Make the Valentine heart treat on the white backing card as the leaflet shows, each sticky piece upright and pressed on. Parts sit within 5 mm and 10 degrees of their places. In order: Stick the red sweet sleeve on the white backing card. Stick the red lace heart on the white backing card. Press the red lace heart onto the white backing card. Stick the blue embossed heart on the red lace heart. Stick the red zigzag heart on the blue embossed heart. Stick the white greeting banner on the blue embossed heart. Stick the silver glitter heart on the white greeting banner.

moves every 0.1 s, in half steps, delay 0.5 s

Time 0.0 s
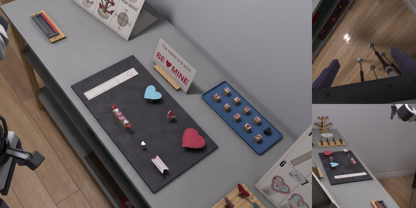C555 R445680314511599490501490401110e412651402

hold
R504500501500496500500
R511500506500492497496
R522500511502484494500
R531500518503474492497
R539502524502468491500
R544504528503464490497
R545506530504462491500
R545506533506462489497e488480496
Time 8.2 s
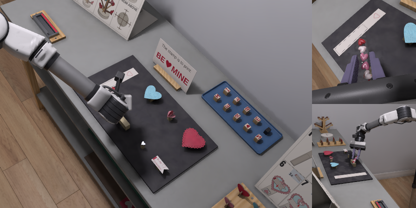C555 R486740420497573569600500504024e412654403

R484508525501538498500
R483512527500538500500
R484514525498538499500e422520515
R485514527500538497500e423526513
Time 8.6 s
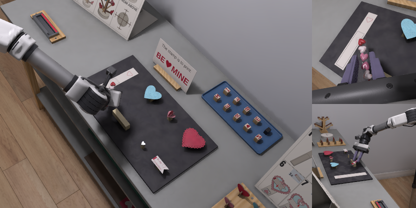C555 R482740426516573567597500476024e397654409

R487514525500538497500
R486514522500534500500
R486512519500530500500e457508501
R489510519501522498500e463520503
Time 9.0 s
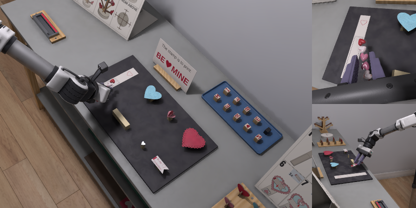C555 R479742432535572560586500450024e383653411

R490510517498512499500e473520503
R494506508500506500500e484510501
hold
R500500500
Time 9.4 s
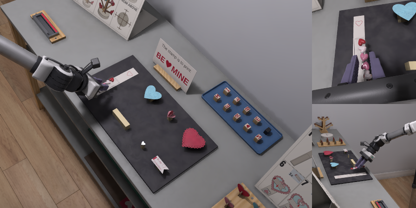C555 R476746437550572548570499428024e370656413

hold
hold
R505506506
R510514513
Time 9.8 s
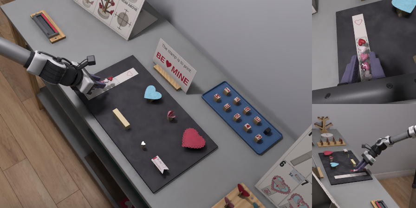C555 R473747440555572542561499421024e364659413

R510526510
R507530508500498500500
R502524504
R499516502
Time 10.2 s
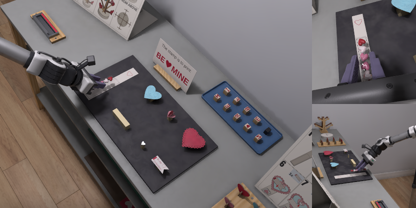C555 R473747440555572542561499421024e364659413

R500512500
R500510500
hold
hold
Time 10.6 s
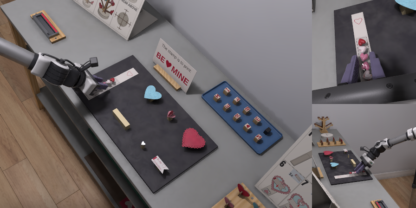C555 R475752442555572542561499421024e366663414

R500506500e503494500
R500504500500500500511
hold
R500502500
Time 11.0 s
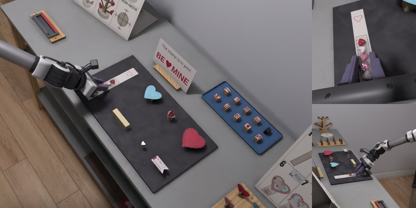C555 R475754443555572543562500421024e366666415

hold
hold
hold
hold
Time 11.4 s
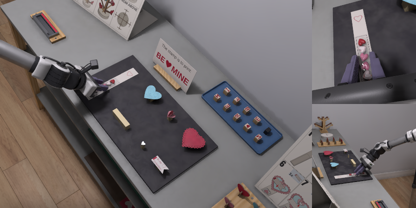C555 R475754443555572543562500421024e366665415

R500486500
R501466498500500500509
R505444496501500498500e502452491
R514434491501500498519
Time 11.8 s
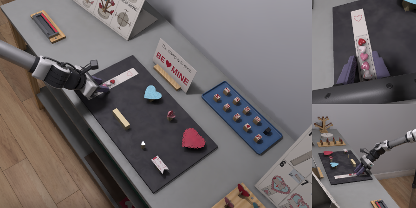C555 R475754443555572543562500421035e366665415

R539446471502500497500
R562466456504500495512
R579486444504500495500e561518505
R585496439504500495511e579518501
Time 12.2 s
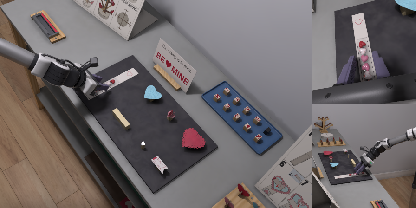C555 R476750442555572543562500421035e366663414

R590498435504500495500
R590500435505500496511
R588500435505500496500e584530490
R588500435504500495511e587522483
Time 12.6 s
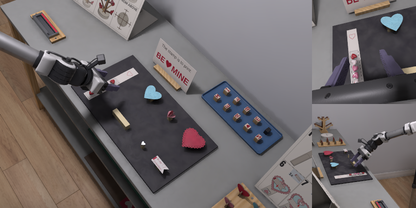C555 R485740436557569544562499421066e370657413

R588500435504500495500e587520477
R589500434504502495500e589522471
R590500435504502495500
R588500435504500495500
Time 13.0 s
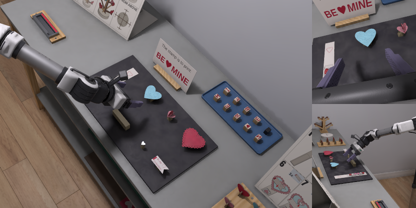C555 R504740422559566546562500421088e387662413

R588502435504500495500e583524455
R588504435505500494500e584522447
R580506442
R568508448502500497500
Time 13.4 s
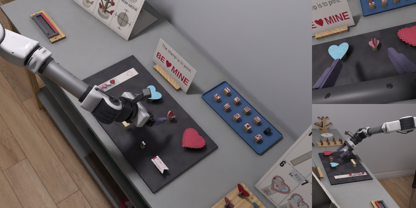C555 R524739408562563547561500421099e406667408

R549506464502500497500
R529504477
R514502491
hold
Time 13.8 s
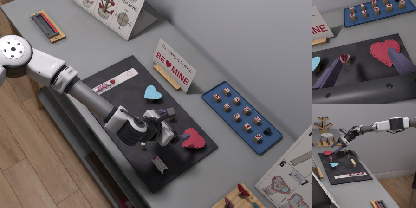C555 R542740394564559549561500421099e425673399

hold
hold
hold
R508504509
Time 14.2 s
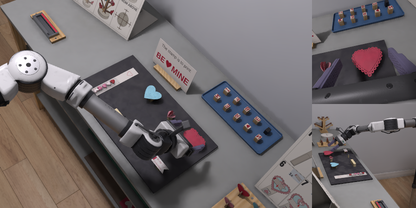C555 R552741388564558550562500421099e435677390

R520510517500500500497
R529522524
R535534526
R526544519
R513548510e509524484
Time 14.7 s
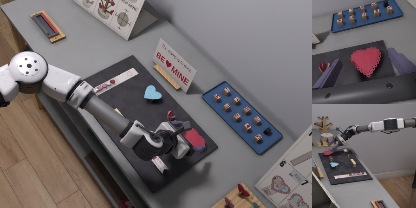C555 R552741388565558550561500421099e435677390

R505536504
R502520501
R498510499
hold
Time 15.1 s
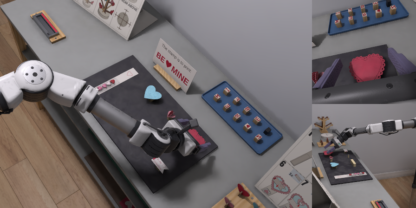C555 R558747393564558550562500421096e438682387

R500500500
R500500500500500500478
hold
hold
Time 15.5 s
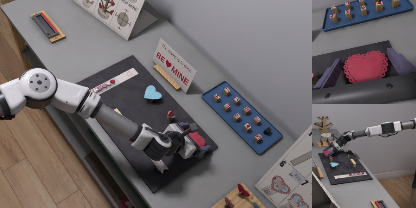C555 R559753394564558550561500421096e440686384

hold
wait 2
R501496498
R500486500
R500476500
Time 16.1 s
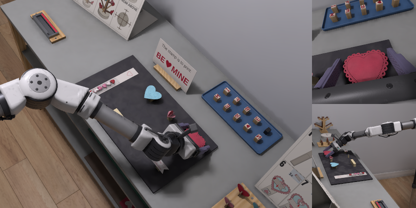C555 R559754394565558550561500421088e440686384

R500470500
R502472501
R500484503
hold
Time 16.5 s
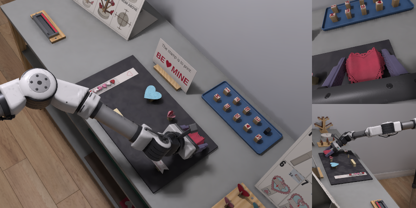C555 R559753394565558550561500421074e440686384

R500500500
hold
R500498500500500500494
R500494500
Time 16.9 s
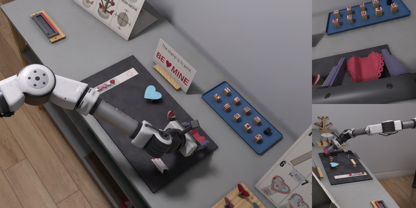C555 R559748393565558550561500421074e439683385

R500492500500500500490
R500494500500500500489
hold
hold
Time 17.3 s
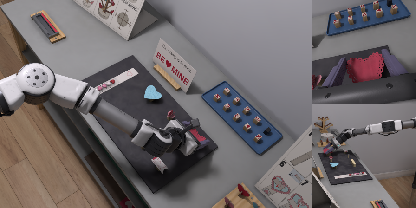C555 R559747394565558550561500421074e439683385

R500498500500500500490
R500494500
R500490500501500498490
R500490500
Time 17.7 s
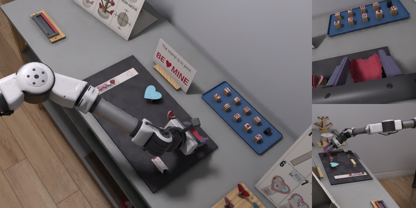C555 R559746394565558550561500421062e439682385

R500494500500500500482
R500494500
R500496500
hold
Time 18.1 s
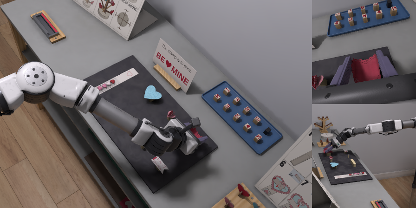C555 R559746394565558550561500421052e439682386

hold
R500500500500500500490
R500500500500500500490
R500502500500500500494
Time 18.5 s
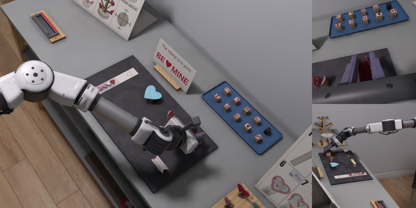C555 R559744394565557550561500421024e439681386

hold
hold
hold
hold
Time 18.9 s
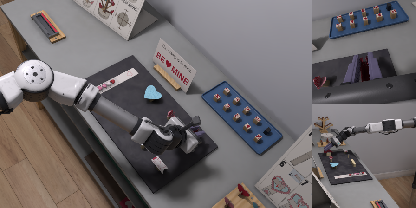C555 R559743394565557550561500421014e439681386

R501500498500500500497
hold
R500502500499500502507
hold
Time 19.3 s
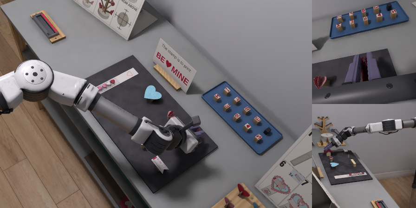C555 R559743394565557550561500421014e439681386

hold
hold
R500500500500500500508
hold
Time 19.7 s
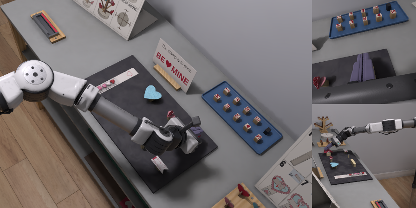C555 R559743393565557550561500421000e439681386

R500500500500500500497
hold
hold
R500500500500500500509
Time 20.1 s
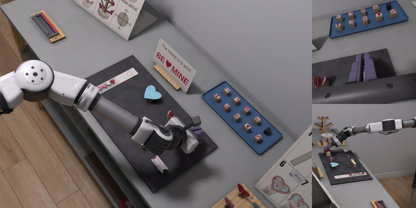C555 R559743393565558550561500421005e439681386

hold
hold
R500500500500500500509
hold
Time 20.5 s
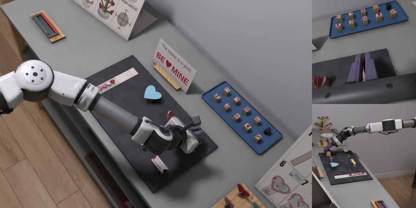C555 R559743393565558550561500421007e439681386

hold
hold
hold
hold
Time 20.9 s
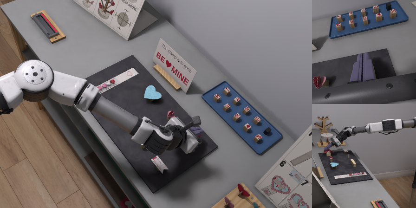C555 R559743393565558550561500421001e439681386

R500500500500500500497
hold
hold
hold
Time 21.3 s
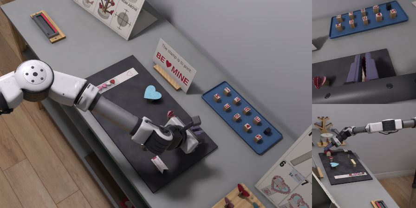C555 R559743393565558550561500421009e439681386

R500502500500500500503
hold
hold
hold
hold
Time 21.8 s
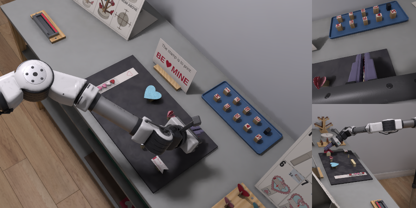C555 R559743394565557550561500421002e439680386

hold
hold
hold
R500500500500500500507
